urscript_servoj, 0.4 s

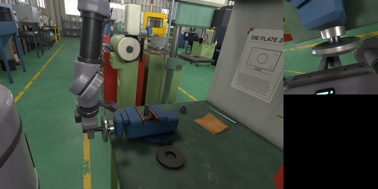R joints 11 64 126 132 32 64, 400 10 20, 26 26 -93, -66 -66 -37, 20. Torso joints 280. Camera 38 -356 424, 83 37 -41, 44 -89 9
servoj([0.1915, 1.1101, 2.1972, 2.2980, 0.5658, 1.1243])
rq_move(210)
set_torso([0.280])

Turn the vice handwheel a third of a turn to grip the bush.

servoj([0.1921, 1.1082, 2.2023, 2.3070, 0.5721, 1.1118])
rq_move(255)
